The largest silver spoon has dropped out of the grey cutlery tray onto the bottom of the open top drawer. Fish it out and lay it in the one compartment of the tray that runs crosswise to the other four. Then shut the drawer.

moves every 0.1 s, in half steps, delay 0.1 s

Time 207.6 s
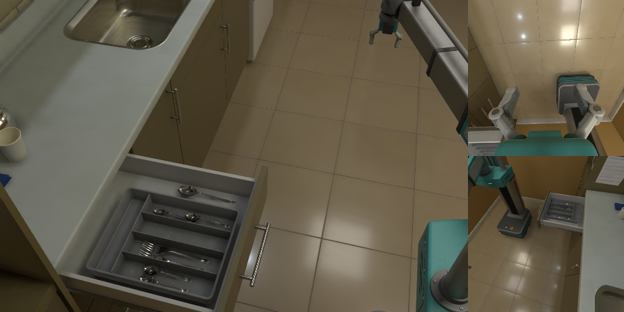C549 R617745584500600500596500471070e619696559

hold
R485500490500496500500
R464500472500488500496
R439500451502482499500
R421498438502476499495
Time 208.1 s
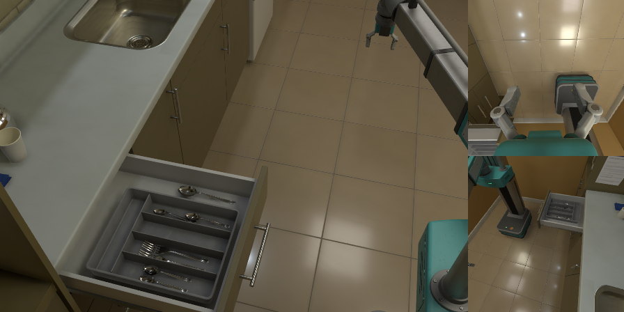C549 R609745579500600501598500479066e613696553

R411498432499472498500
R408500432499472498497
R408500432500472500500
R410500431502472499496
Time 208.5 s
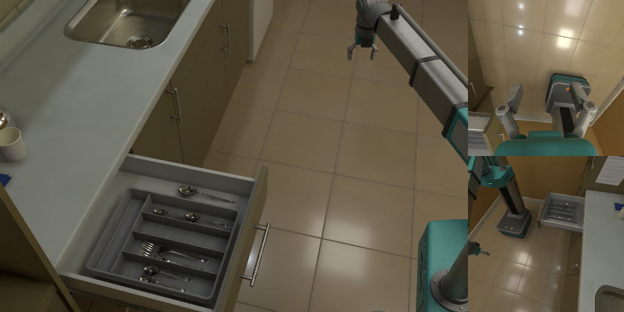C549 R590745564501600501600499500061e596696539

R410500431502472499500
R410500431500472500496
R410500431500472500500
R410498431500472500497
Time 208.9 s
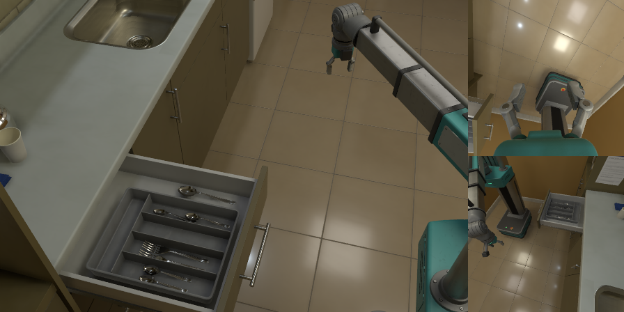C549 R573745551502600502598498518055e583696528

R408498432499472498500
R408500432499472498497
R410500431500472500500
R410500431500472500497
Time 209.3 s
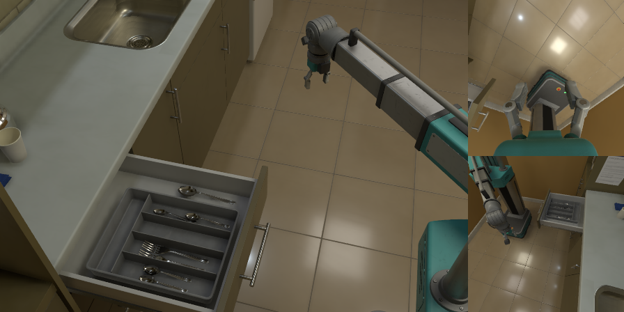C549 R550745534503600503591496541050e561696511

R411500432500472500500
R411500432500472500496
R411500432500474500500
R410500431500472500497
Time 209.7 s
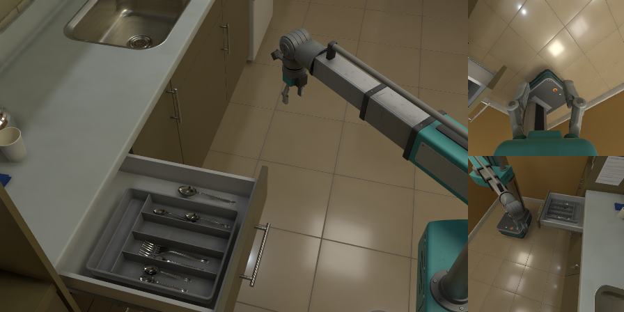C549 R533745521503600504582496557044e548696500

R408500432500472500500
R408500432502472499497
R411500432502472499500
R411500432500472500496
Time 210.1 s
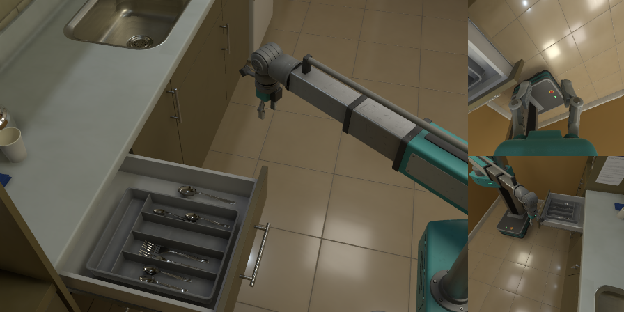C549 R513745506503600505569494572039e531696487

R408500432499472498500
R408500432499472498497
R410500431500472500500
R411500432500472500497
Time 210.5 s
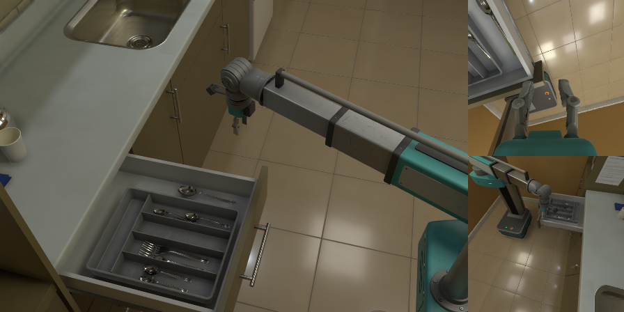C549 R491745490503600506550493587034e509696471

R411500432500472500500
R409500433500474500500
R425500443500478500500
R449500462500484500500
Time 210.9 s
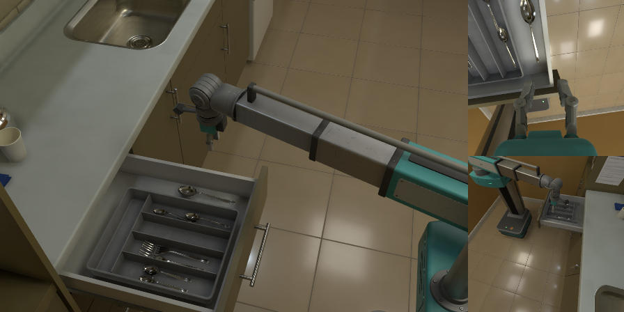C549 R472745476502600507532493594031e493696459

R473500480500492500500
hold
R499500498
hold
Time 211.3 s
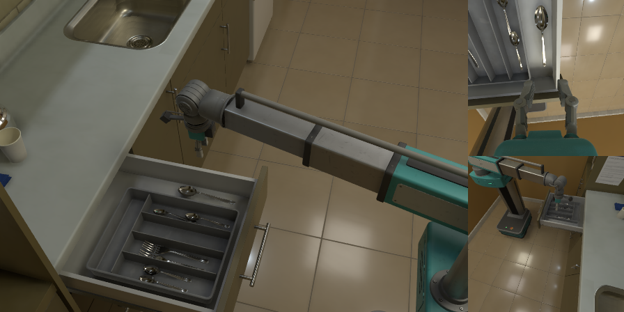C549 R469745473502600507528493596031e489696456

hold
R500502500
R500510500e501510502
R500522500e501522502
R500534500e501534502
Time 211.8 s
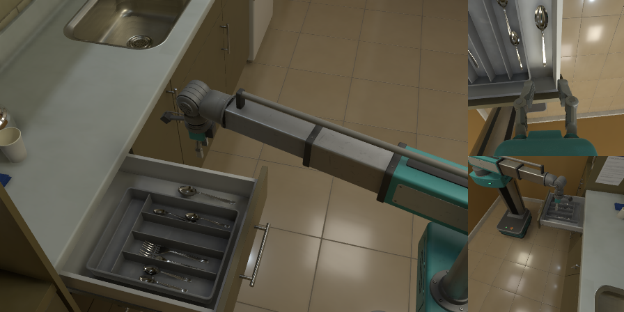C549 R469745473502600507529493596031e489697456

R500544500e501540502
R500552500e501544502
R500558500e501544502
R500558500e501544502
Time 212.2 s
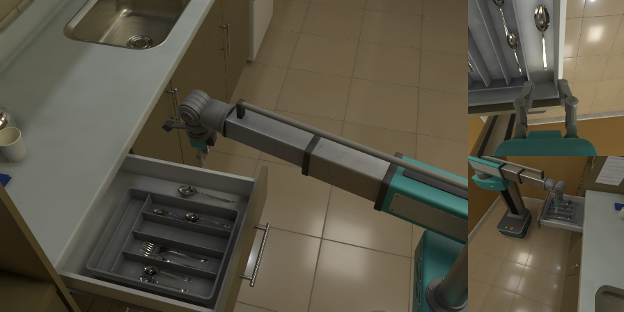C549 R469754473502600507529493596031e489705456

R500556500e501544502
R500558500e501544502
R500556500e501544502
R500556500e501544502
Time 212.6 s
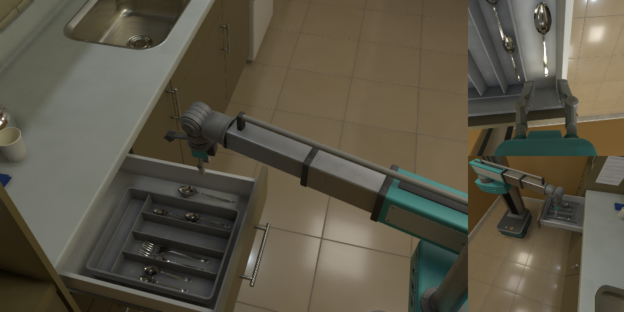C549 R469764473502600507529493596031e489715457

R500558500e501544502
R500556500e501544502
R500558500e501544502
R500558500e501544502
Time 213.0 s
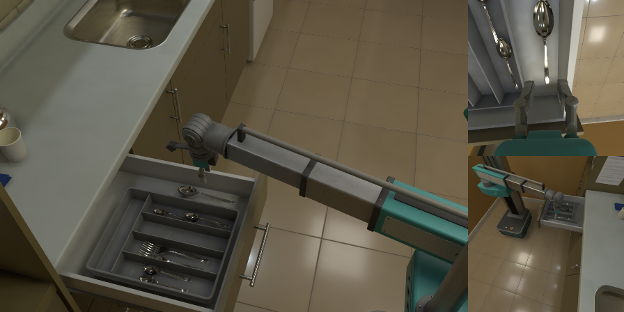C549 R469775473502600507529493596031e489728457

R500558500e500544500
R500558500e500544500
R500558500e500544500
R500556500e500544500
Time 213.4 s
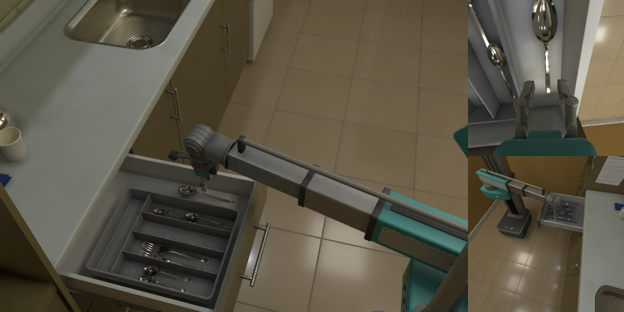C549 R469784473502600507529493596031e489735457

R500550500e500544500
R500540500e500540500
R500524500e500526500
R502508499
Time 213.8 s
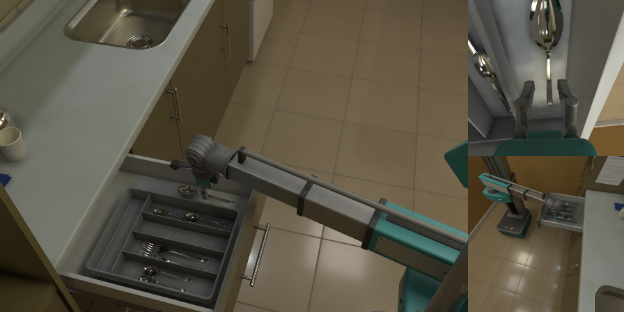C549 R469794473502600507529493596031e489746457

hold
R500498500
hold
hold
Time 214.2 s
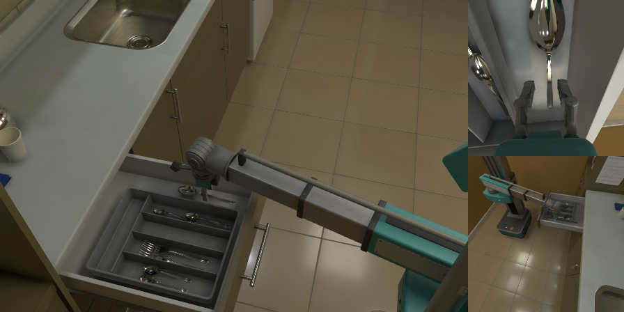C549 R469795473502600507529493596031e490746456

R500502500
R500510500e501510502
R500524500e501524502
R500530500e501530502
R500524500e500524500
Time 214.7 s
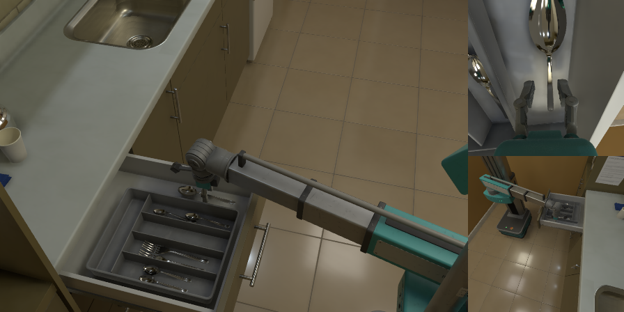C549 R469797473502600507529493596031e489748456

hold
hold
hold
hold
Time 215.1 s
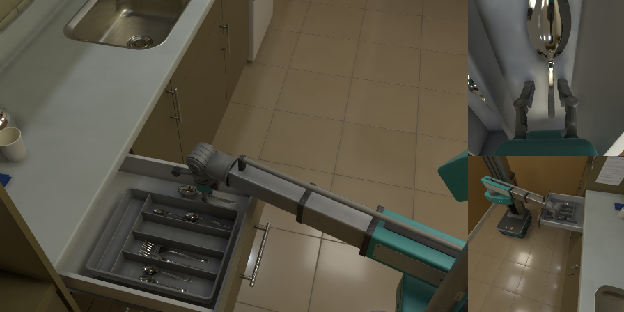C549 R469800473502600507529493596031e489751456

R500500500500500500469
hold
hold
hold
hold
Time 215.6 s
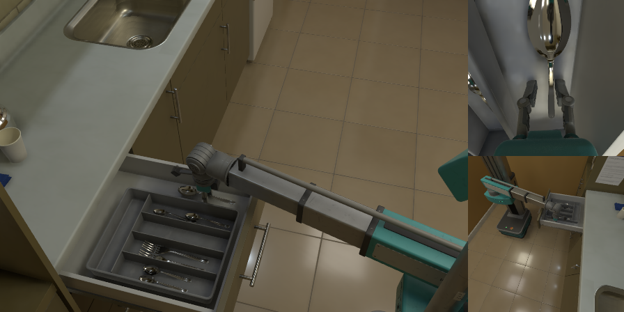C549 R469800473502600507529493596016e489751456

hold
hold
hold
hold
